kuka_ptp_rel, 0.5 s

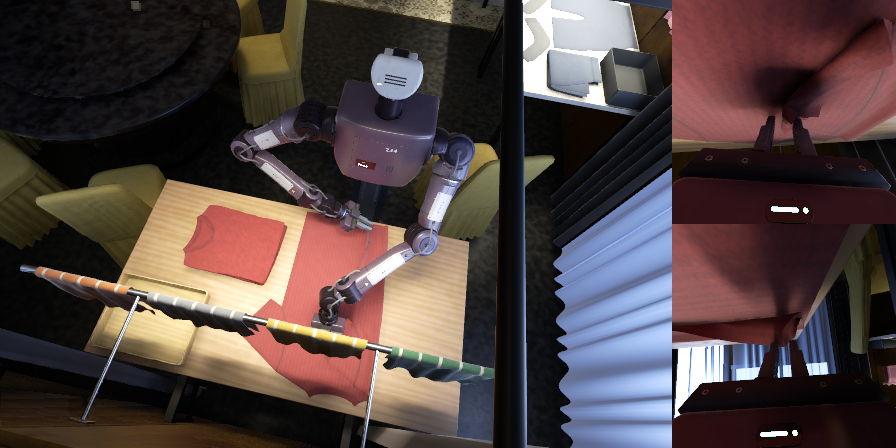R joints 1 56 -74 119 -15 -3 8, 152 23 859, -1 86 -51, -100 -1 0, 14. L joints 46 -2 -69 48 -13 -60 75, 639 -34 829, 57 12 -81, -1 99 13, 25. Torso joints 819. Base. Camera 881 -11 2265, -45 -6 -89, -22 98 4

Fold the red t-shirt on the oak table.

R: PTP_REL {A1 -0.65, A2 8.39, A3 1.39, A4 4.51, A5 -0.18, A6 0.82, A7 1.34}
R: GRIP(34.5)
L: PTP_REL {A1 -0.59, A2 -3.33, A3 1.48, A4 -2.60, A5 1.67, A6 3.77, A7 0.38}
